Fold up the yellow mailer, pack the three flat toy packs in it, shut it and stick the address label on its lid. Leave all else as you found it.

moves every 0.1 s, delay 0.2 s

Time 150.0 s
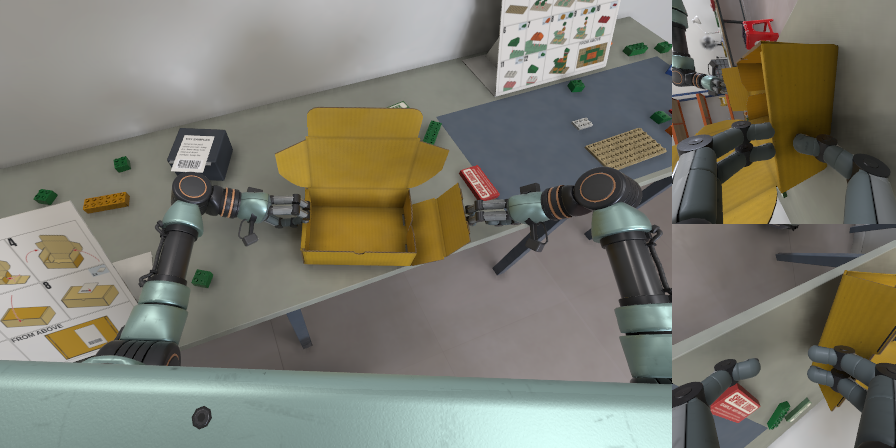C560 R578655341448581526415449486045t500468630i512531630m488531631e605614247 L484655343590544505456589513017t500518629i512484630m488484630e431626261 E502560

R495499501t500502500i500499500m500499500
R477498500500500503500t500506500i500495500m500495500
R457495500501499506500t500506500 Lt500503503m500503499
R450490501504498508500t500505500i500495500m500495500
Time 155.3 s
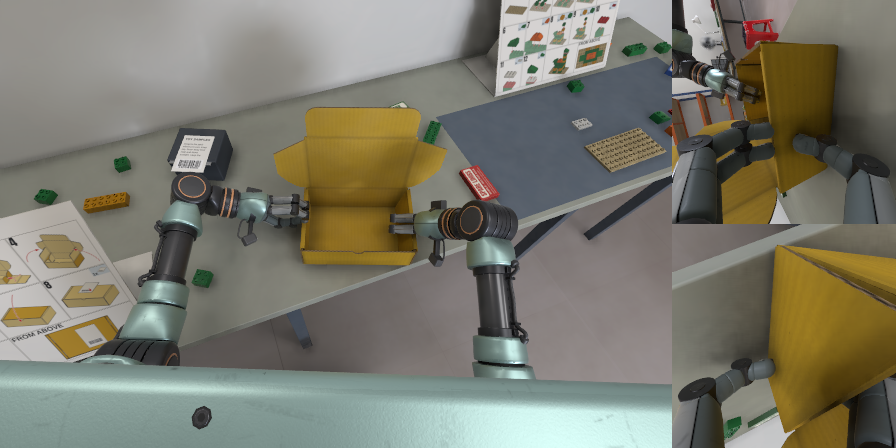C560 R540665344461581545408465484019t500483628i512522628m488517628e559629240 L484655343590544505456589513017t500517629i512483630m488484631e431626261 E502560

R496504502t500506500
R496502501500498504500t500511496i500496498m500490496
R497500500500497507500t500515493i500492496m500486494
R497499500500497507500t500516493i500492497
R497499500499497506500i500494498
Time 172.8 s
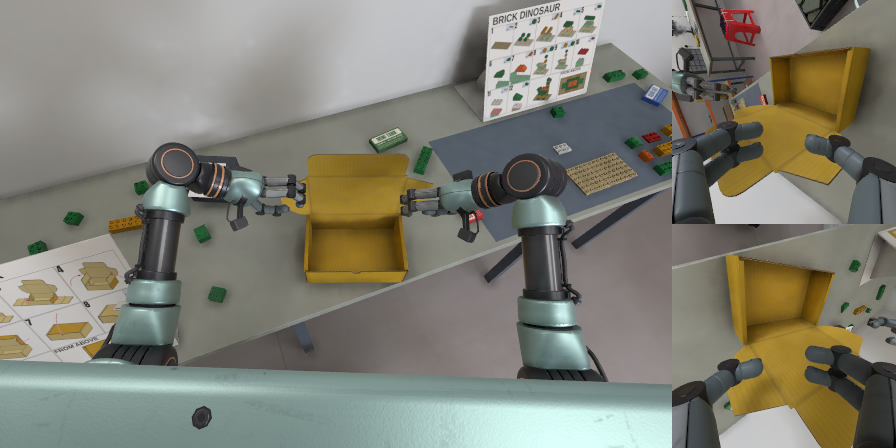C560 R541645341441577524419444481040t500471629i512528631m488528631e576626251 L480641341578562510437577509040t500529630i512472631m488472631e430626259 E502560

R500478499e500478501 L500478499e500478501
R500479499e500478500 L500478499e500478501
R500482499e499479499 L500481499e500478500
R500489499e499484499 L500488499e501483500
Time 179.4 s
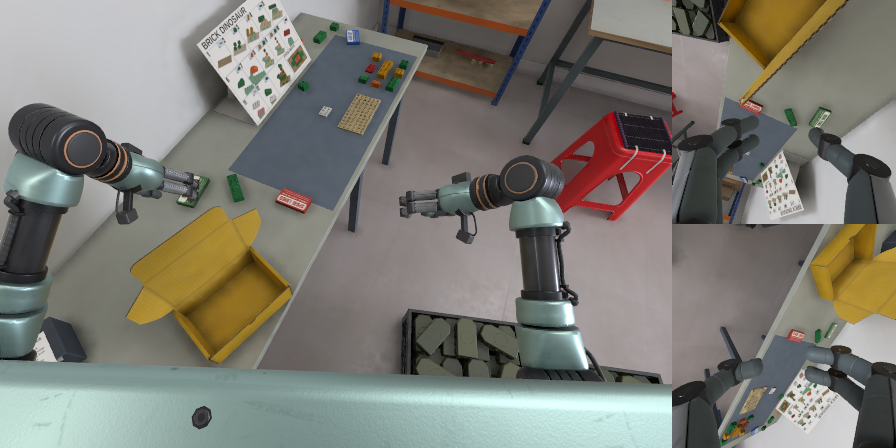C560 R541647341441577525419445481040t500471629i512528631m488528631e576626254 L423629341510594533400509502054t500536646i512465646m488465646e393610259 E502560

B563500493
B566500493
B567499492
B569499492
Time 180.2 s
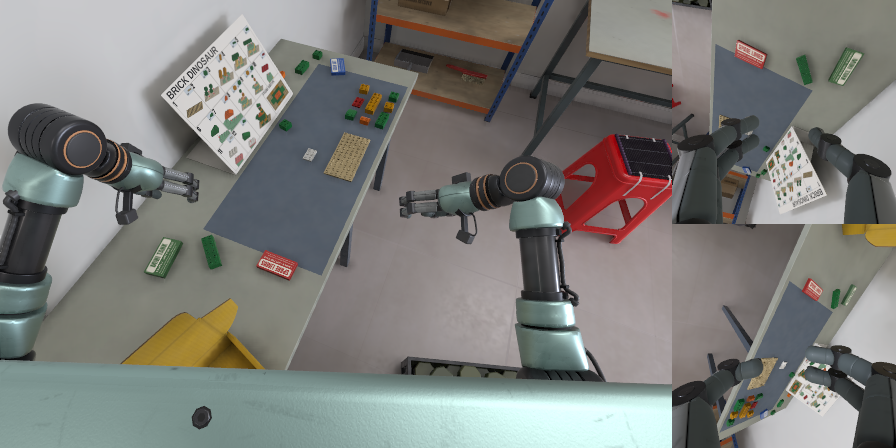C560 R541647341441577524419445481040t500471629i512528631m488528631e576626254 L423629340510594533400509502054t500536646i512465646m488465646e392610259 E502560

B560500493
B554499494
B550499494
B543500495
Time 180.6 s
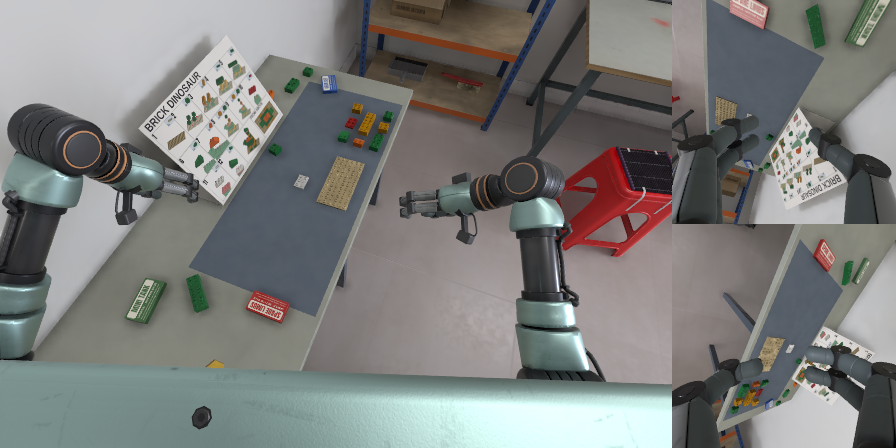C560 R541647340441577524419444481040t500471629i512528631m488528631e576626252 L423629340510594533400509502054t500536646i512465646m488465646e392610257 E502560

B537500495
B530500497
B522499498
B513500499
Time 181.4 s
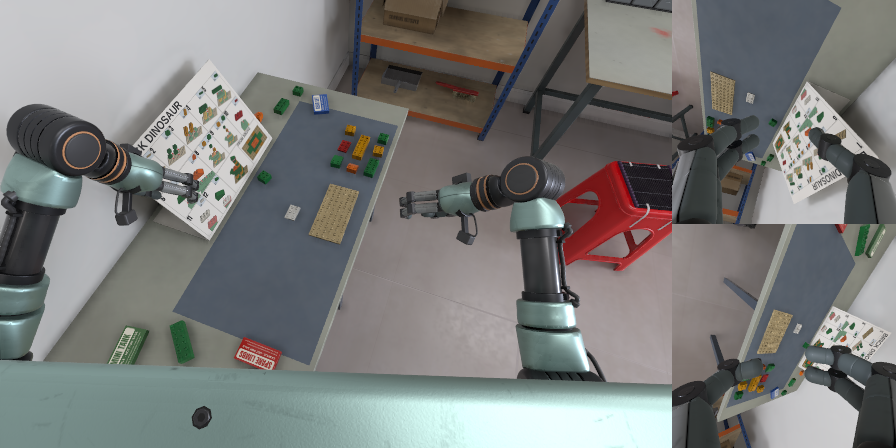C560 R541647340441577524419444480040t500471629i512528631m488528631e576626250 L423629340510594533400509502054t500536646i512465646m488465646e391610254 E502560

hold
hold
L496518490494496499500t500499500i500501501m500501501
L491537479489493498500
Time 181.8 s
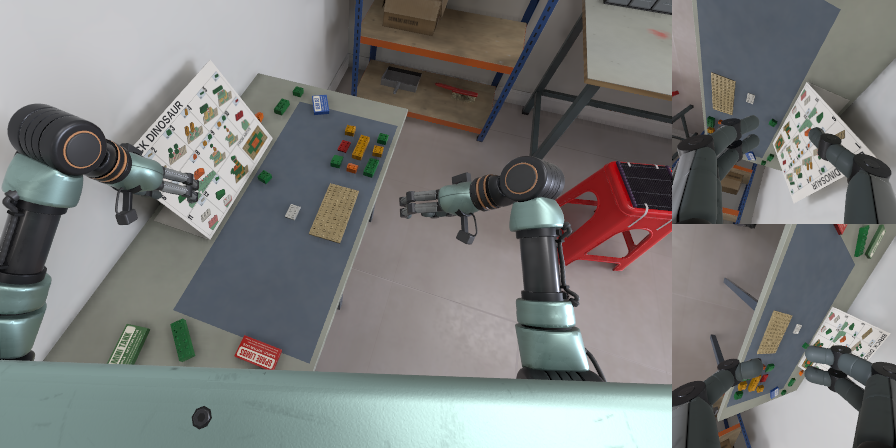C560 R541647341441577524419444481040t500471629i512528631m488528631e576626251 L423629340510594533400509502054t500536646i512465646m488465646e392610255 E502560

L488546472486491497500i500501500m500501500
L487545470487491497500
L488543469487491498500
L488543468487491499500
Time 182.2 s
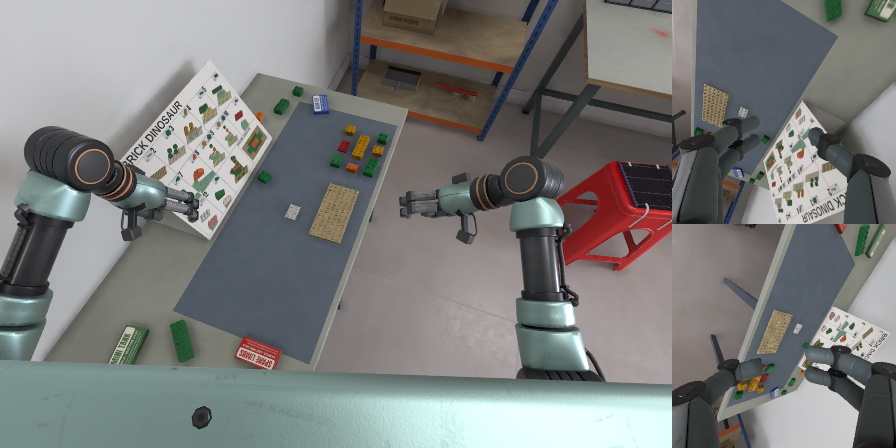C560 R541647341441577525419445480040t500471629i512528631m488528631e576626251 L419646331510598517401512489052t500535646i512466647m488466647e391611247 E502560

L489540467488491499500
L489540465488491500500
L489537464489492500500
L489538461489492500500
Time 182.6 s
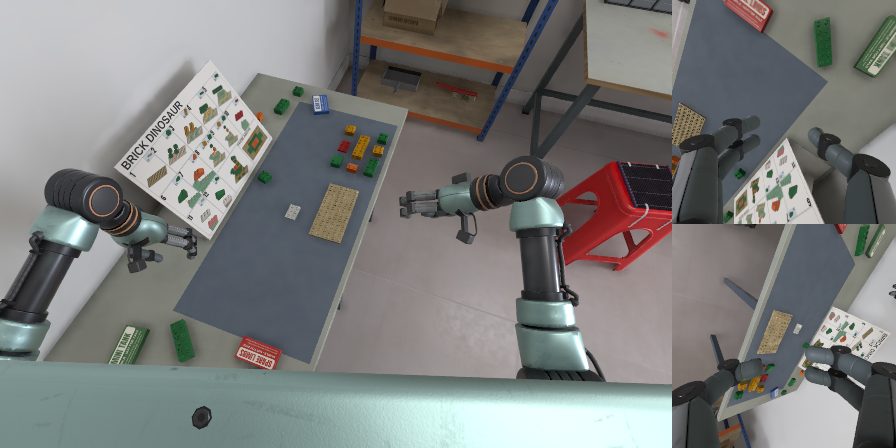C560 R541647341441577524419444481040t500471629i512528631m488528631e576626251 L414661319510599503404511476052t500535646i512466646m488466647e390611239 E502560

L488536461489492501500
L489536460489492501500
L490535460490492501500
L491531462491493501500
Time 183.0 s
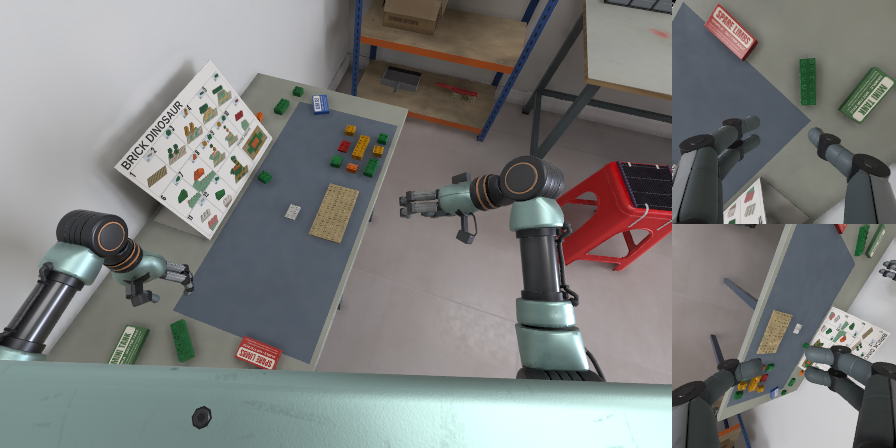C560 R541647341441577524419445481040t500471629i512528631m488528631e576626251 L409678303510599488407505464052t500535646i512466646m488466647e391611231 E502560

L494520475494496501500
hold
L500499499
hold
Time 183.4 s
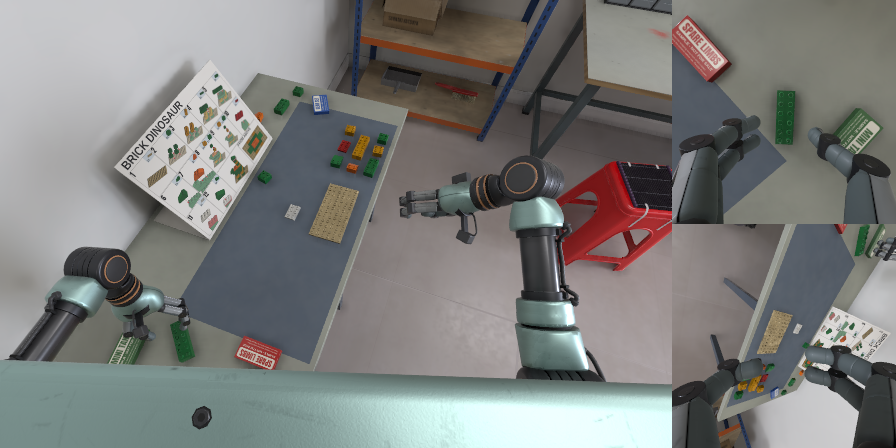C560 R541647341441577525419445480040t500471629i512528631m488528631e576626251 L406689290511597478410500456052t500535646i512466646m488466647e392611227 E502560

hold
hold
L501519498t500497500i500503500m500503500
L502539498t500493499i500505500m500505500
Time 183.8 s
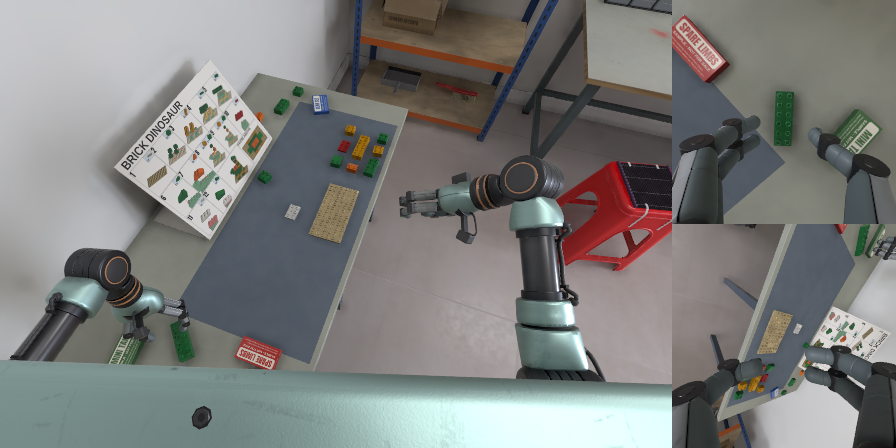C560 R541647341441577524419444481040t500471629i512528631m488528631e576626251 L406688290511597478410500456052t500535646i512466646m488466647e392611226 E502560

L503544498t500497500i500503500m500503500
L501534500t500492498i500506499m500506499
L500524500t500501500i500499500m500499500
L500515499i500499500m500499500
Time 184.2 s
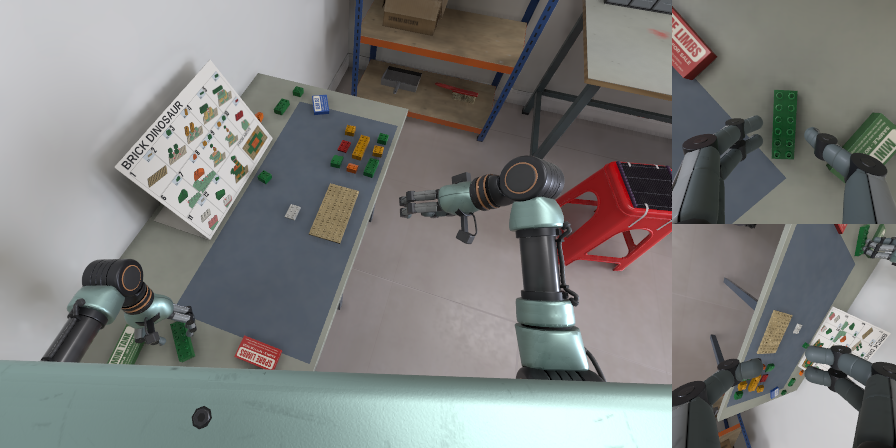C560 R541647341441577524419445481040t500471629i512528631m488528631e576626251 L406704290511597478410500456043t500530645i512470646m488470646e402618229 E502560

R500499498 L500506499
hold
hold
Lm500498501
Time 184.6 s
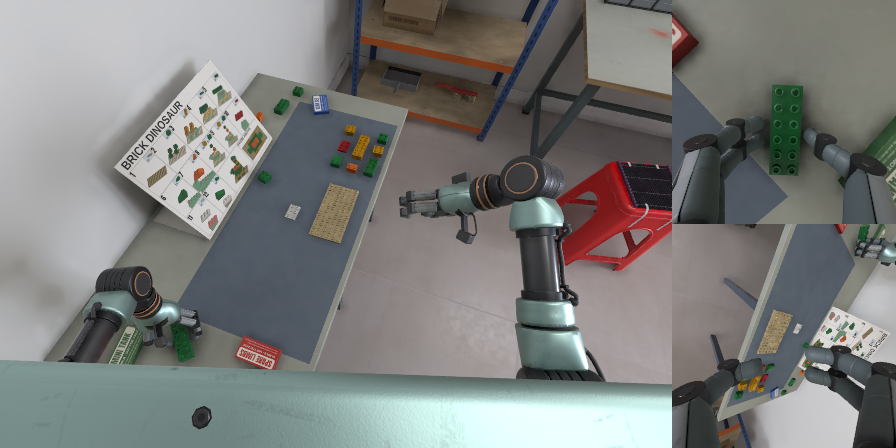C560 R541647341441577525419444481040t500471629i512528631m488528631e576626251 L406708290511597478410500456044t500531645i512470646m488470646e404619230 E502560

Lt500496500i500504500m500503501
Lm500504501
Lt500495500i500504500
Lt500496500i500504500m500504500
Lt500496500i500504500m500505500
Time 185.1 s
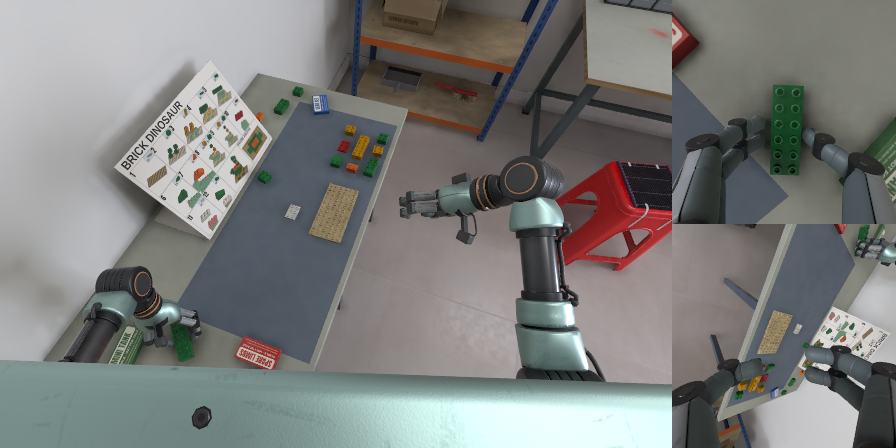C560 R541647341441577524419444481040t500471629i512528631m488528631e576626251 L406708290511597479410501456038t500527645i512473646m488472646e404619230 E502560

Lt500496500i500504500
Lt500496500i500504500
L499501498t500496500i500504500m500505500
Lt500501500i500499500
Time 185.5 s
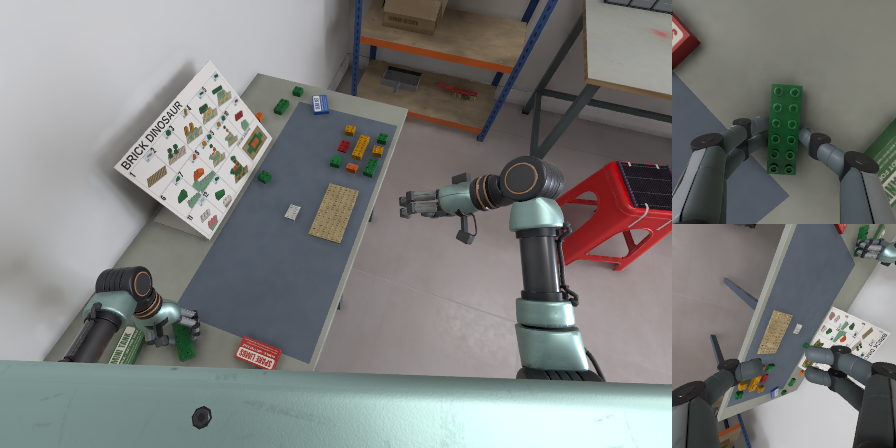C560 R541647341441577525419444481040t500471629i512528631m488528631e576626251 L406708290511597479410501456032t500523645i512477646m488472647e404619230 E502560

Li500499500
Lt500496499i500503499m500503499
Lt500491498i500507499m500506499
Lt500488497i500509498m500509498
Li500509498
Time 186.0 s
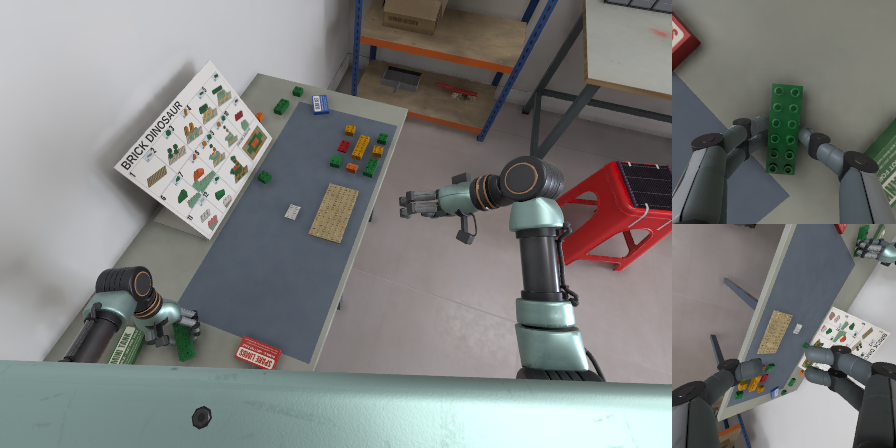C560 R541647341441577524419444481040t500471629i512528631m488528631e576626251 L406708290511597479410501456031t500523645i512477646m488473646e404619230 E502560

Li500511497m500509498
Lt500491497
L499500498
L499496498
L500492497499498501500
L508491491500491500500t500492497i500510497m500505499
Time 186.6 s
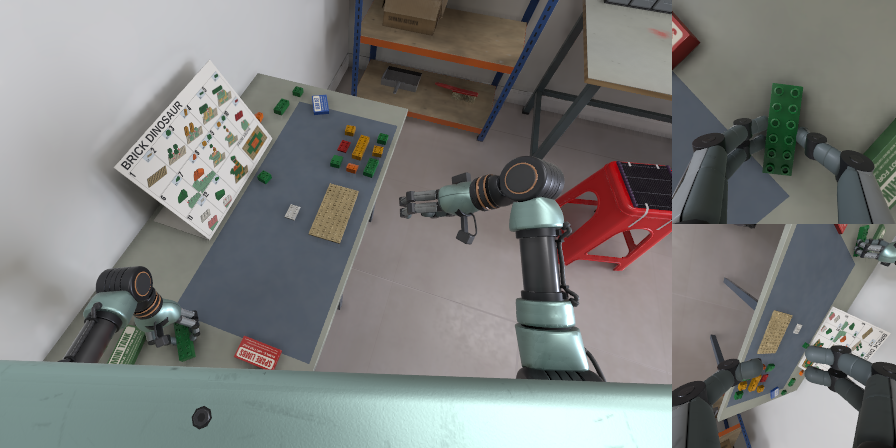C560 R541647341441577524419444481040t500471629i512528631m488528631e576626251 L406708290511597478410500456027t500520645i512477647m488475646e404619230 E502560

L516493484500483500500t500494498i500508498m500504500
L520499479500479500500
L520503481500479500500
L513506488500487500500m500504499
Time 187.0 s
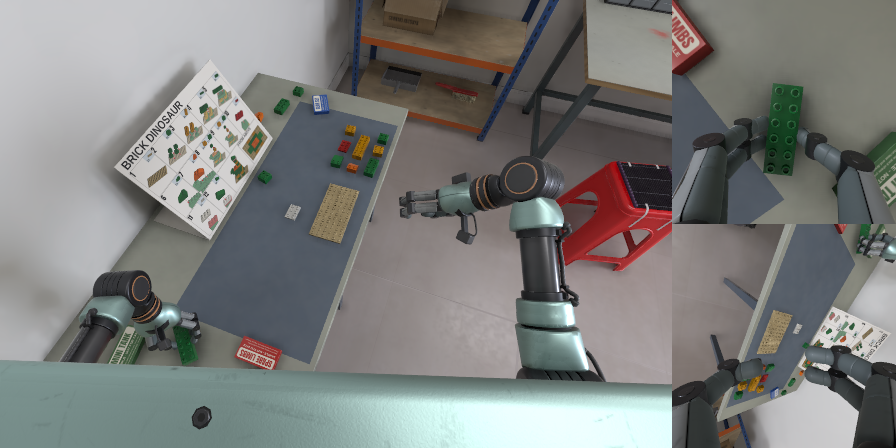C560 R541647341441577524419445481040t500471629i512528631m488528631e576626251 L412706285515597481421500439028t500521645i512477647m488475646e403618223 E502560

L505507495500495500500
hold
hold
L500500499500500500500t500492497i500509497m500504499
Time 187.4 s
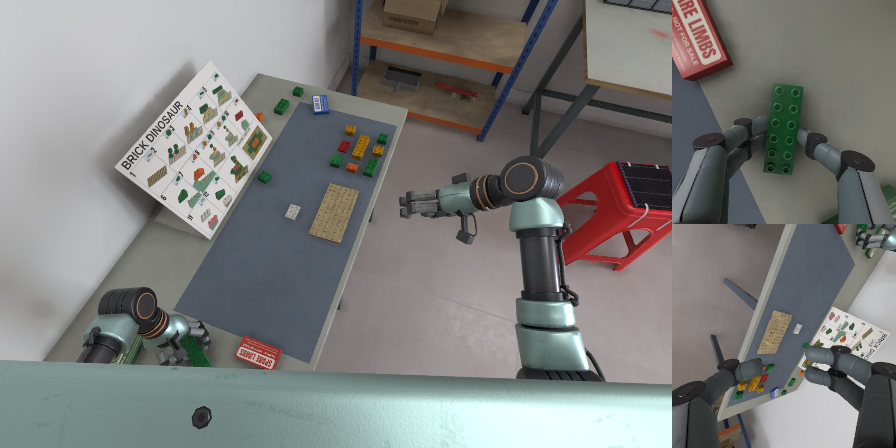C560 R541647341441577524419444481040t500471629i512528631m488528631e576626251 L415708282517597483429500430027t500521645i512477647m488476646e404618220 E502560

Lt500490497m500505499
Lt500492498i500507498m500504499
Lt500497500i500502500m500501500
Lt500501500i500499500m500499500
Lt500502500i500498500m500498500
Lt500503500i500496500m500496500
Lt500504500i500495500m500495500
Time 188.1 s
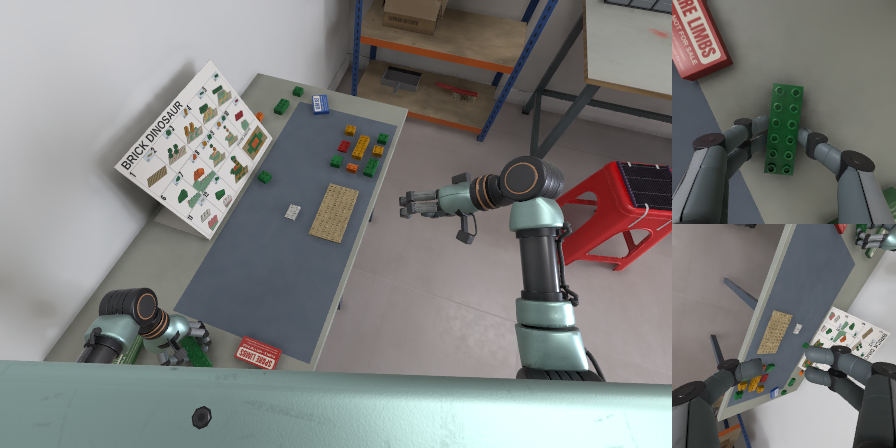C560 R541647341441577524419444481040t500471629i512528631m488528631e576626251 L415708282517597483429500430029t500522646i512476647m488475646e404618220 E502560

Lt500514500i500488500m500485501
Lt500521500i500482500m500473500
Li500484500m500470500
Lm500473499
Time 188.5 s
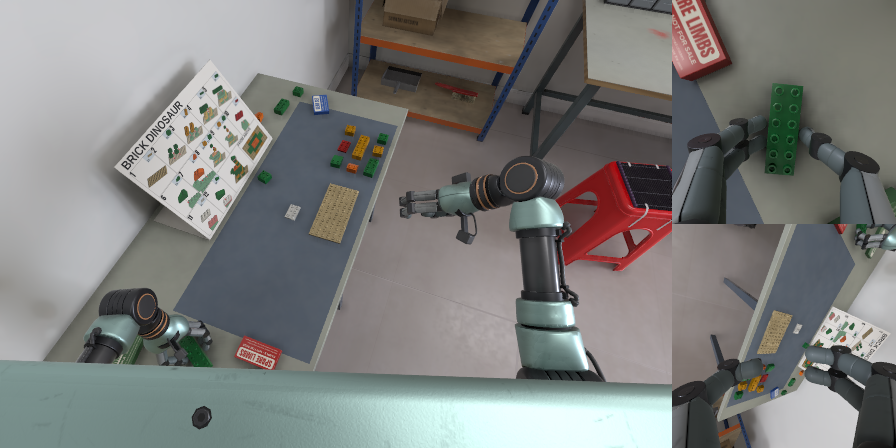C560 R541647341441577524419445481040t500471629i512528631m488528631e576626251 L415708282517597483429500430045t500531646i512469647m488470646e404618220 E502560

Lm500481498
Lt500502500
L500498499m500505501
L500491499m500514502
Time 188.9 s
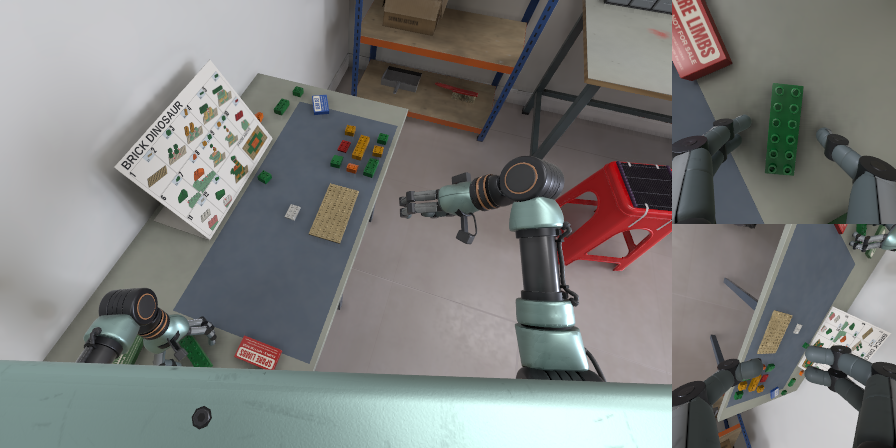C560 R541647341441577524419445481040t500471629i512528631m488528631e576626251 L415708282517597483429500430081t500545646i512456647m488440645e405618220 E502560

L499482499m500515502
L495473499
L489468500500502500500
L480471501500511500500
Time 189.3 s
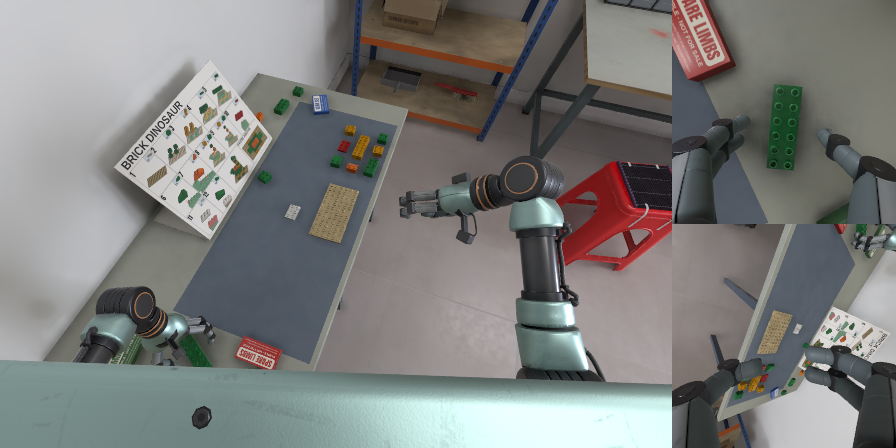C560 R541647341441577524419444481040t500471629i512528631m488528631e576626251 L415703282517597483429500430075t500546646i512456647m488452647e400615219 E502560

L472479501499520501500
L466483501498526501500
L465486502498526501500
L465488502498526500500
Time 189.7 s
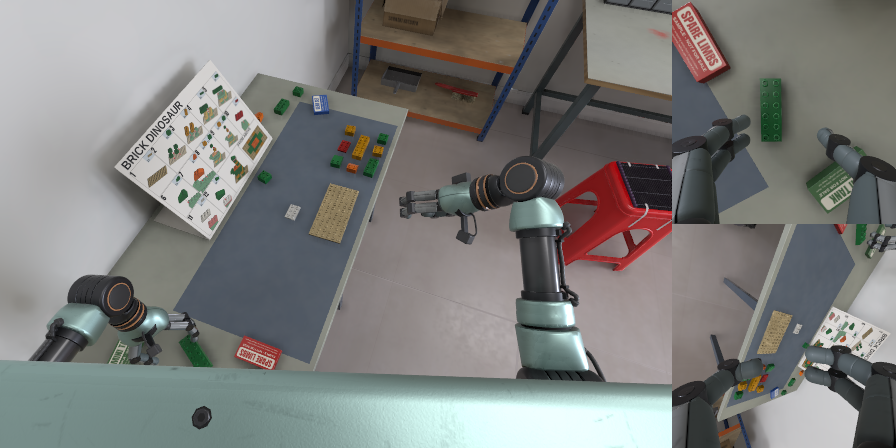C560 R541647341441577524419445481040t500471629i512528631m488528631e576626251 L405693283512597479416499445074t500546646i512456647m488454647e389607221 E502560

L464489502497527500500
L464491501496527499500
L465492502496526499500
L464494503495526499500
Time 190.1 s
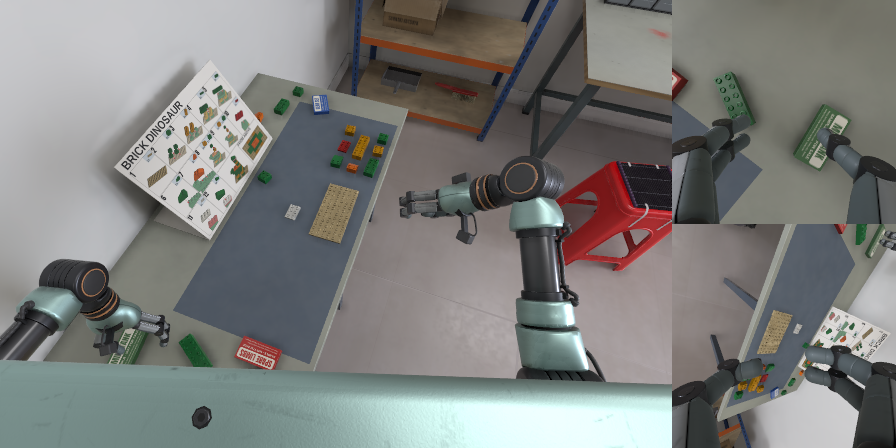C560 R541647341441577524419445481040t500471629i512528631m488528631e576626251 L390688283503596473402498481074t500546646i512456647m488454647e383602226 E502560

L466497502495524499500
L478498501497516499500
hold
L500499498500501500500
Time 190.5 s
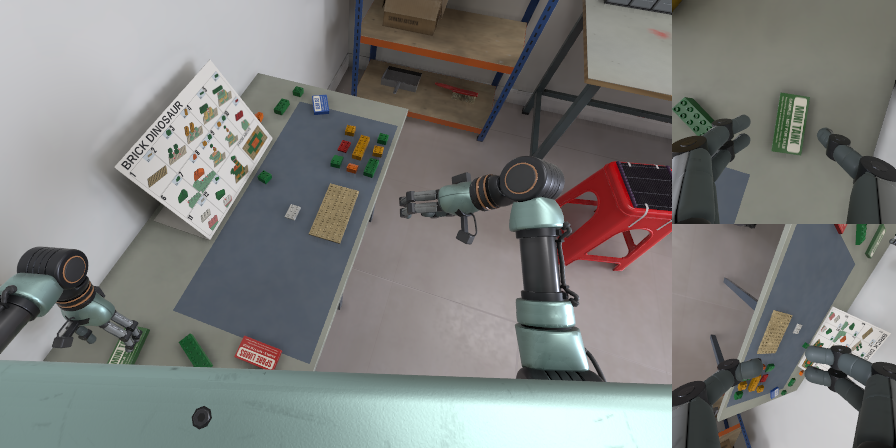C560 R541647341441577524419445481040t500471629i512528631m488528631e576626251 L375686285494594467401500516074t500546646i512456647m488454647e381601231 E502560

hold
L501499499
hold
hold
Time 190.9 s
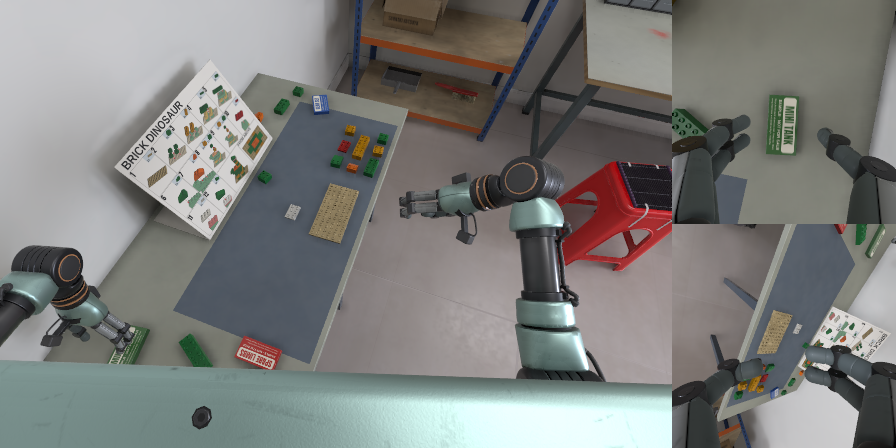C560 R541647341441577524419445481040t500471629i512528631m488528631e576626251 L375686285494594466402500518074t500546646i512456647m488454647e381601231 E502560

hold
hold
R501499499
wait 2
L501520499500501500500t500499500i500502500m500503500
L502541498
L504547498500501500500
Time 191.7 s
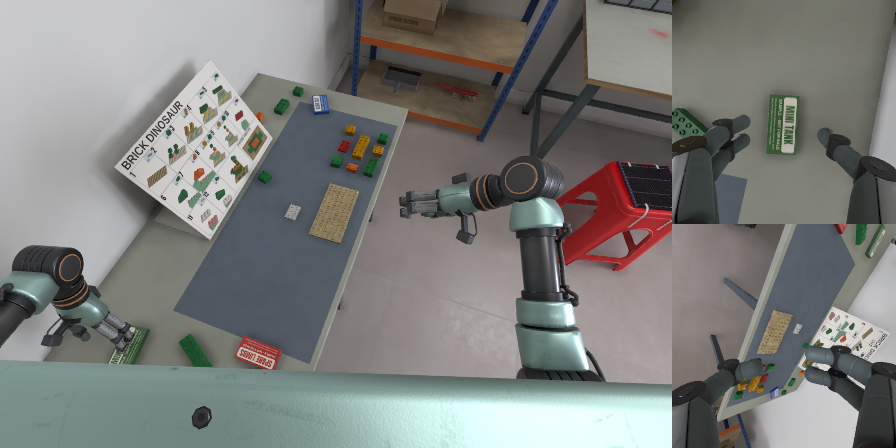C560 R541647341441577524419445481040t500471629i512528631m488528631e576626251 L375689285494594466402500518074t500546646i512456647m488455647e383603231 E502560

L502537499i500502500m500502500
L501526500t500492499i500507499m500507499
L501516499t500498500i500502500m500502500
L500506499t500501500i500498500m500499500
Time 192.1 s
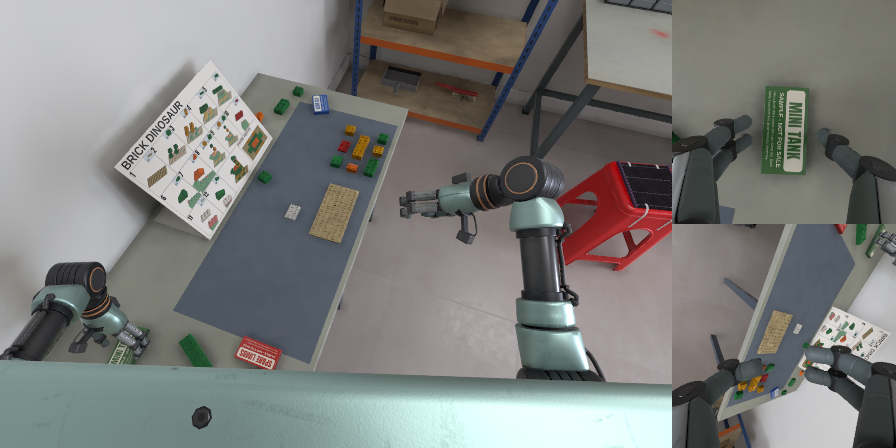C560 R541647341441577524419445481040t500471629i512528631m488528631e576626251 L375706284494594466402500519065t500542645i512460646m488460646e393613235 E502560

Lt500503500
Lm500497500
Li500499500
hold
hold
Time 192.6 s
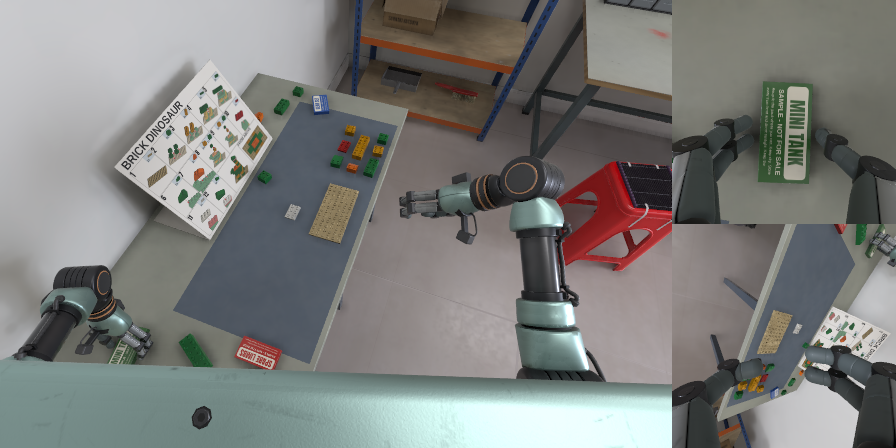C560 R541647341441577524419445481040t500471629i512528631m488528631e576626251 L375707284493594466402500519070t500544645i512457647m488457647e395614236 E502560

L500499499
hold
hold
L500499500
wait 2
Rt500498502i500501502m500502502
Rt500490510i500511510m500512510
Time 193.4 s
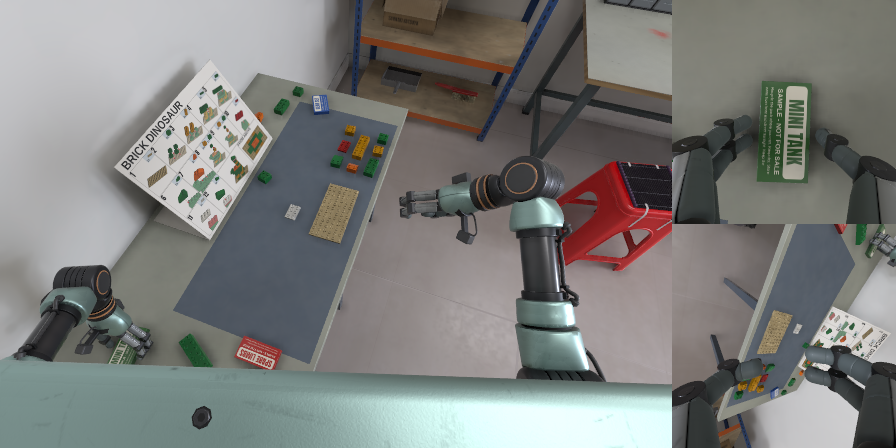C560 R541647341441577524419445481041t500471630i512528631m488528631e576626251 L375707284493594466402500519070t500544645i512457647m488457647e395614236 E502560

Rt500474516i500528516m500528516
Rt500465515i500535514m500535514
Rt500468507i500530507m500530507
Rt500479500
Rt500488498i500511499m500510499
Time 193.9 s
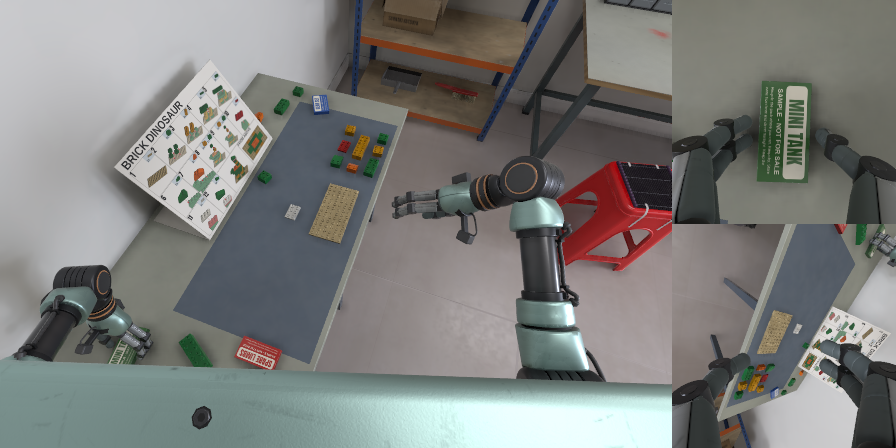C560 R541647341441577524419445481110t500437647i512563648m488564648e576626251 L375707284494594466402500519070t500544645i512457647m488457647e395614236 E502560

hold
hold
hold
R511501500493510501500t500510500i500491500m500492500 Lt500495500i500505500m500505500
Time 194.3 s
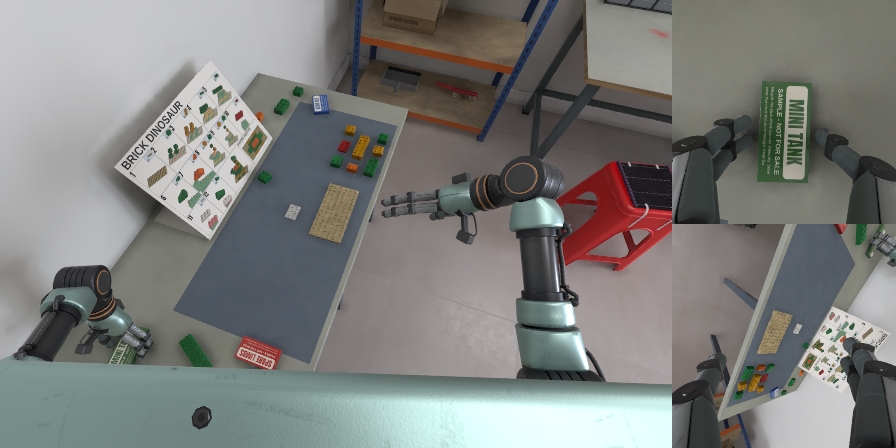C560 R541647341441577524419445481126t500425645i512574647m488573647e576626251 L375707284494594466402500519070t500544645i512457647m488457647e395614236 E502560

R521504501486521502500t500513500i500488500m500488500
R527505501483526502500t500512500i500488500m500489500 Lt500495500i500505500
R528505500483527502500t500508499i500489499m500490499 Lt500495500i500505500m500505500
R528505500484527502500t500506500i500489500m500490500 Lt500495500i500505500m500505500
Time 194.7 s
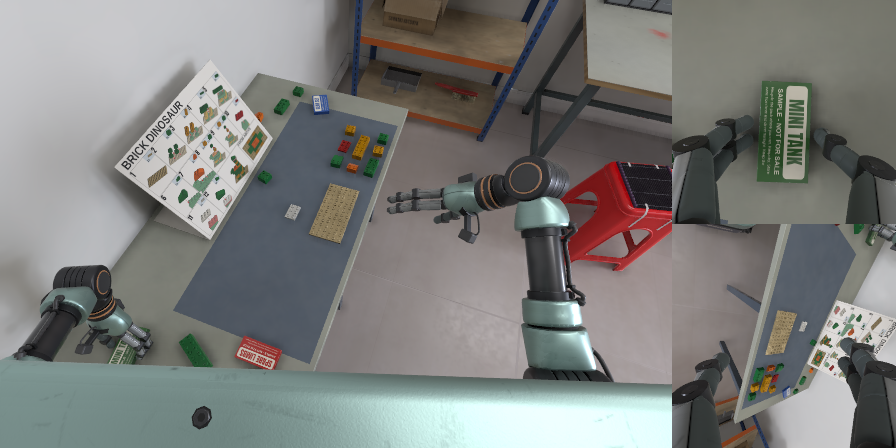C560 R548649342446580525419442509109t500437646i512563647m488563647e581625250 L375707284494594466402500519062t500540645i512461647m488461647e395614236 E502560

R529505499485527502500t500506500i500489500m500489500 L500499499t500495500i500505500m500505500
R529505498486527502500t500506500i500489500m500489500 Lt500495500i500505500m500505500
R530505498486528502500t500507500i500495500m500496500 L500497499t500501500i500501500m500505500
R532505498486529502500t500507500i500496500m500496500 L501489499t500498500i500502500m500501500
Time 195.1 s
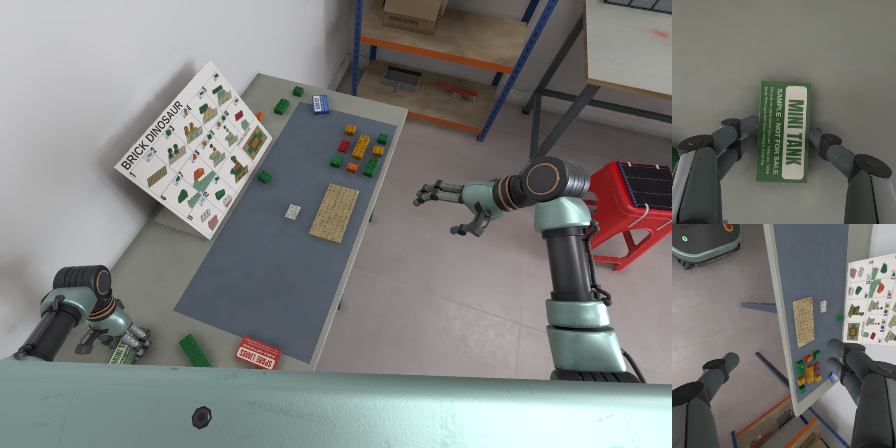C560 R560651342453584527432446551090t500444646i512550647m488551647e589622249 L375707284494594466402500519053t500535646i512465647m488465647e394614236 E502560

R532505497487529501500t500501500i500499500m500499500 L501480499t500493498i500505499m500504499
R532506496488528501500t500500501i500495500m500495500 L501474501t500487498i500508499m500506499
R534506495489529502500t500501500i500499500m500498500 L500471502m500508499
R535505495489530502500t500501500m500500499 L501471504t500489498i500507499m500512498
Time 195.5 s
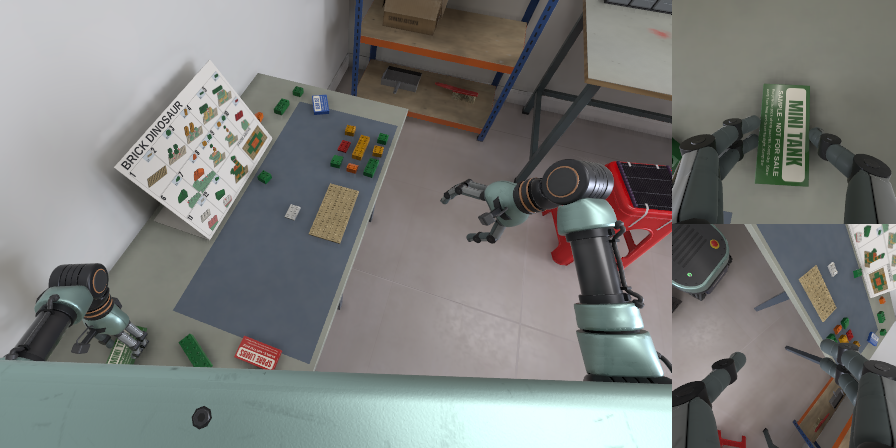C560 R571653341462588528457457579082t500448646i512547647m488548647e598619247 L375702284493594466402500519051t500534645i512468646m488465647e390611233 E502560

R535505495490530502500t500507500i500497500m500497500 L502471507i500507499m500513498
R536505494491530501500t500504500i500501500m500501500 L504469520503501500500t500490498
R536505493492530501500t500504500i500498500m500497500 L506468533507502501500
R537505493492531501500t500500499i500502500m500501500 L508466541509502501500
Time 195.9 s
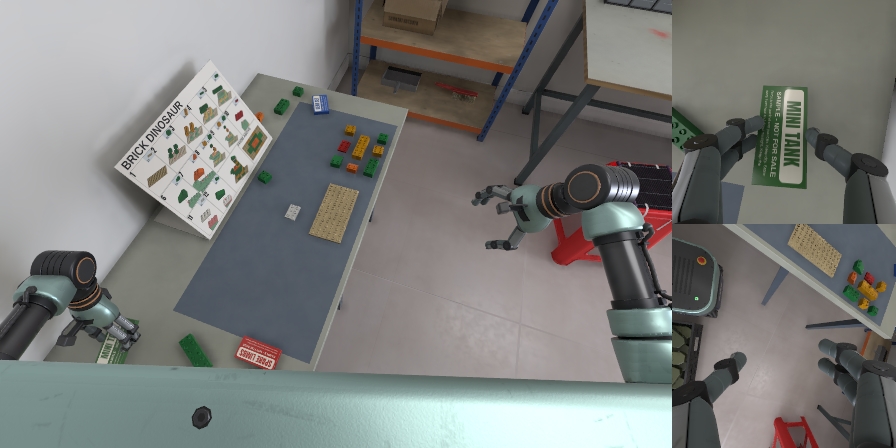C560 R588656339473592528502471596075t500453646i512544647m488545647e607614244 L376689289493594468402500520048t500532645i512470646m488465647e385606233 E502560

R537506493493530501500i500501500 L508466541508502501500
R539506492494530501500 L508465541509502501500
R540506491495531501500 L508464541509502501500
R539505490496531501500 L508465538509502501500
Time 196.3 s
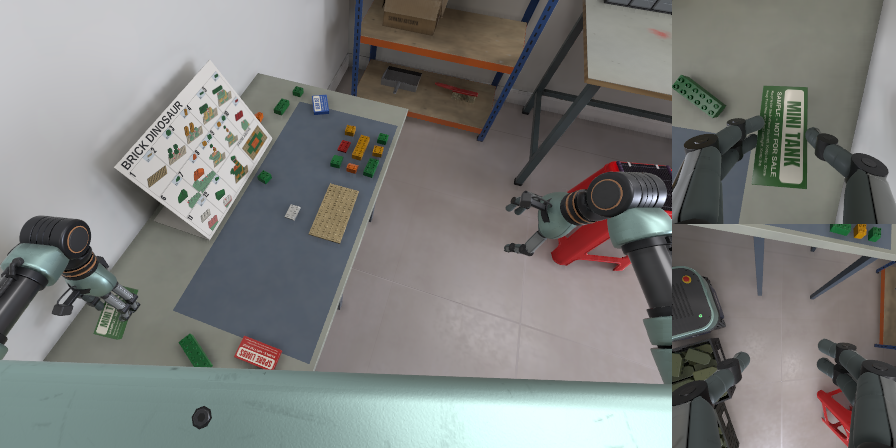C560 R602659337482594528539480590075t500453645i512545647m488545647e615607240 L379677305491597479403496522047t500532645i512470646m488465647e383604240 E502560

R540505489497532501500 L508463539510502501500
R540505489498531500500 L508464537510501501500
R541505489498531500500 L508463536510501502500
R541506489499531500500 L508461536511502502500
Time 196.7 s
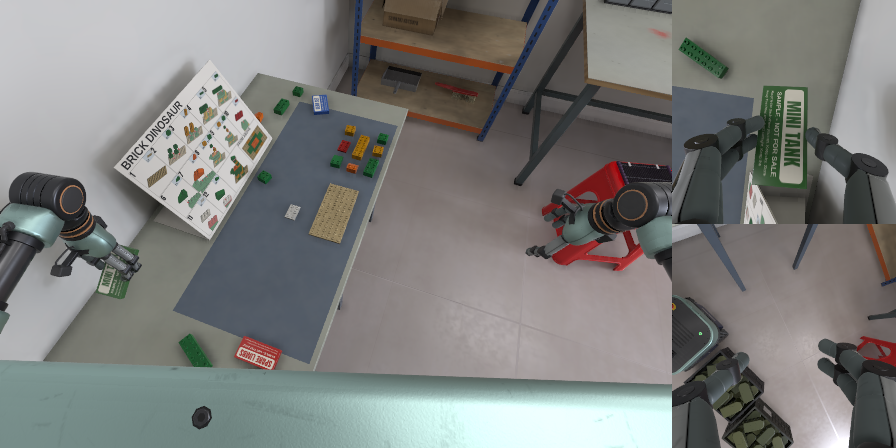C560 R621662333495596528578486561076t500453645i512545647m488545647e621600236 L382660324489599494403490524047t500532645i512470646m488465647e383604248 E502560

R542506489500531500500 L508460535511502502500
R542506488502531500500 L508459533511501502500
R543505487503531500500 L508457531512501502500
R543505486503532500500 L508456530513501502500
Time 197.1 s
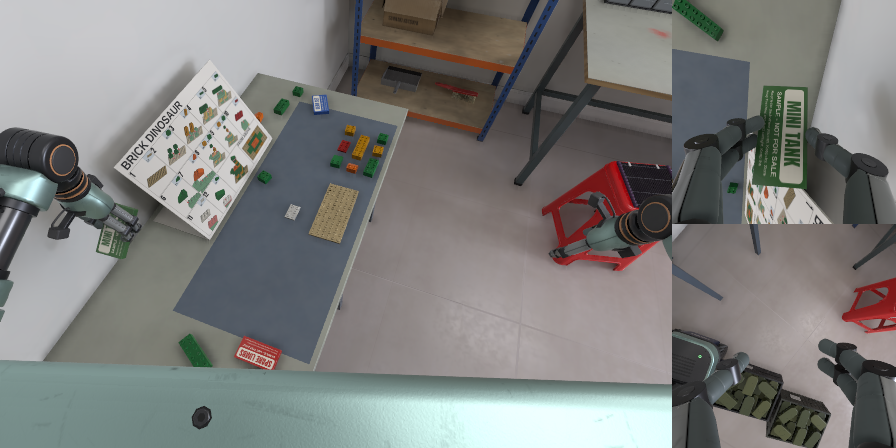C560 R639664328507596528597486521076t500453645i512545647m488545647e626594234 L386644339486599509404484524047t500532645i512470646m488465647e384603256 E502560

R543505487504531499500 L508458526512501502500
R543506486505531499500 L505473516508501502500
R542506486506531499500 L502490505
R542506486507531499500
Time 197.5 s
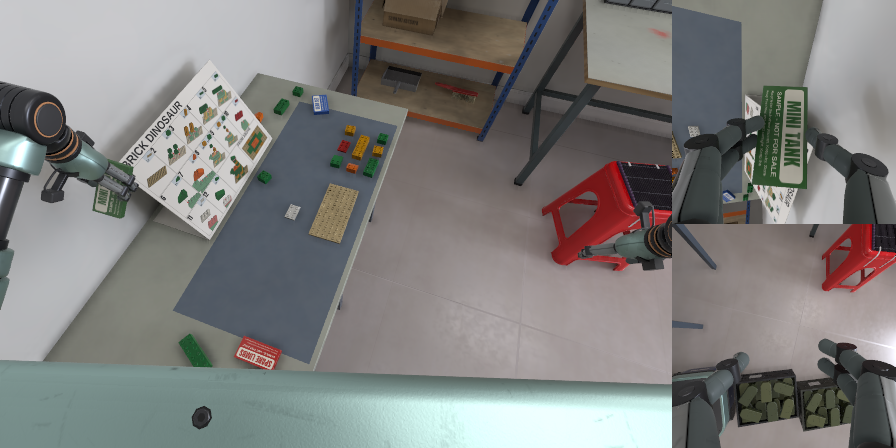C560 R655667324519595527597486482076t500453645i512545647m488546647e629590233 L389629350484596524405478522047t500532645i512470646m488465647e386602263 E502560

R542506486508530499500
R543506486509530498500
R543506485510530498500
R541506486511529498500
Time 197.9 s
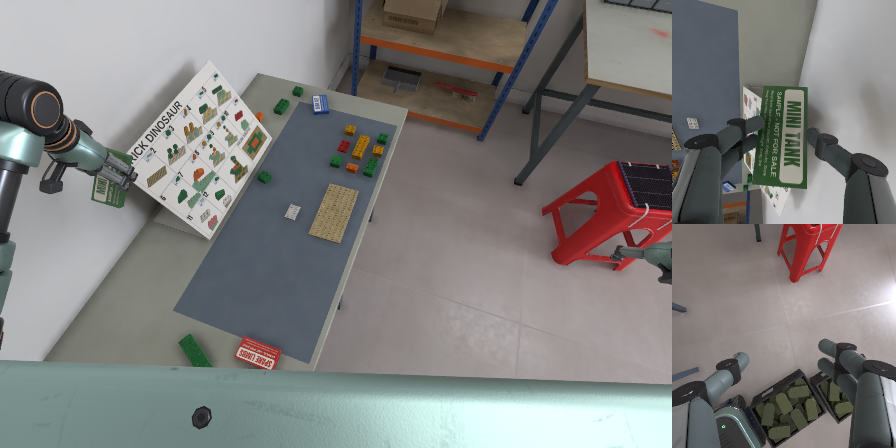C560 R676670317533591525576490436076t500453645i512545647m488546647e629590233 L389628350483595525405477523047t500532645i512470646m488465647e386602263 E502560

R539506486511527498500
R524503491508517498500
hold
hold
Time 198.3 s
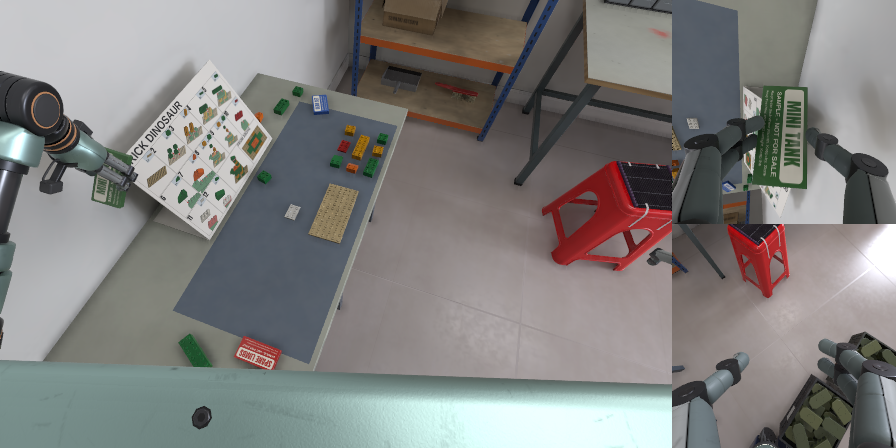C560 R691673312543587524549500413076t500453645i512545647m488546647e627592235 L389628350483595525405477523047t500532645i512470646m488465647e385602263 E502560

R499498499
hold
hold
L513487496502505500500
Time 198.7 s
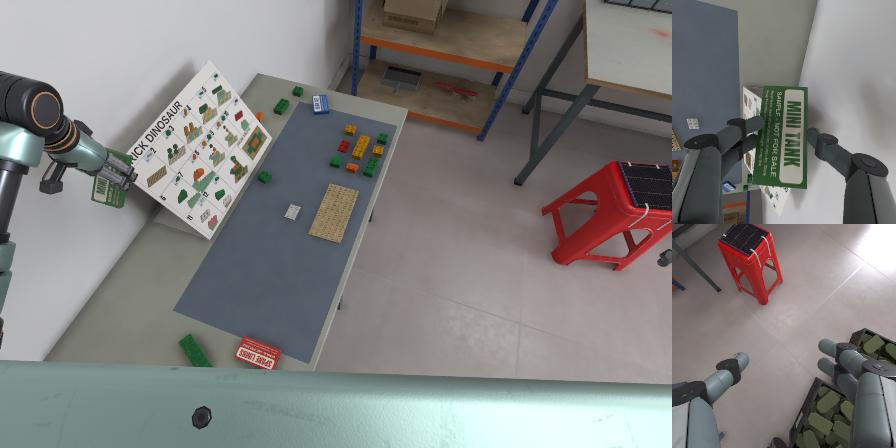C560 R691672312544586524548500412076t500453645i512545647m488546647e628592235 L389628350483595525405477523047t500532645i512470646m488465647e386602263 E502560

L526476493505510501500
L532471490506513501500
L531472487506514501500
L531472485505514501500
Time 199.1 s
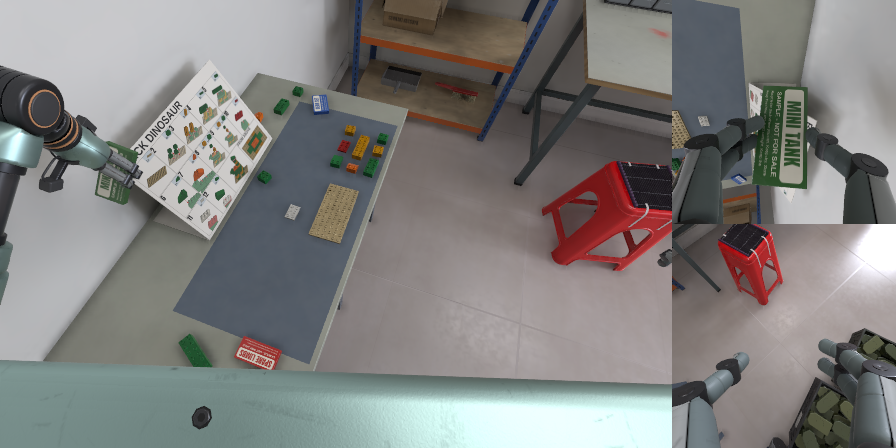C560 R691672312544586524548500412076t500453645i512545647m488546647e628592234 L397621348485594532409475532047t500532645i512470646m488465647e385601261 E502560

L530473483505513502500
L529474481504513502500
L526477480503512502500
L516485487502508501500
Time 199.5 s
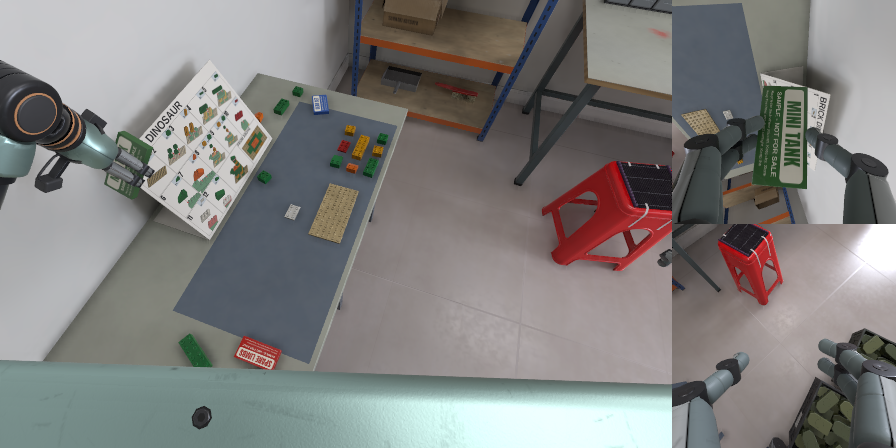C560 R691672312544586524548500412076t500453645i512545647m488546647e628592235 L412608341490590542419469549047t500532645i512470646m488465647e382599260 E502560

hold
hold
hold
hold
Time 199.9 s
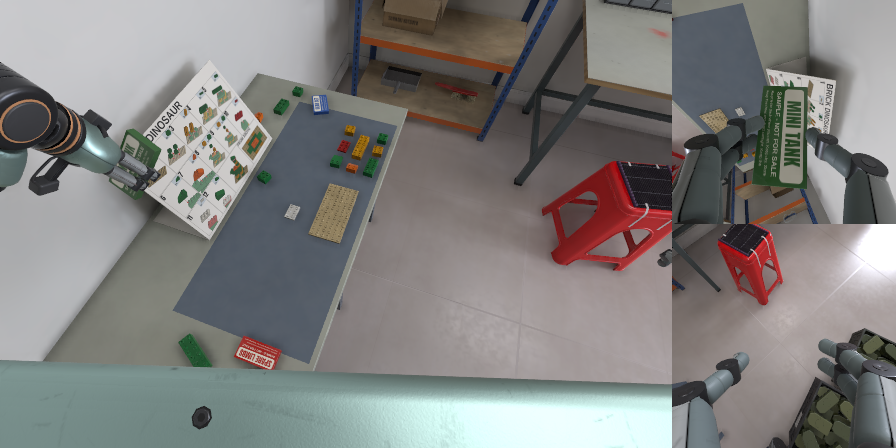C560 R691672312544586524548500412076t500453645i512545647m488546647e627592235 L415606339492590543421467552047t500532645i512470646m488465647e381598261 E502560

hold
L499499498
hold
hold
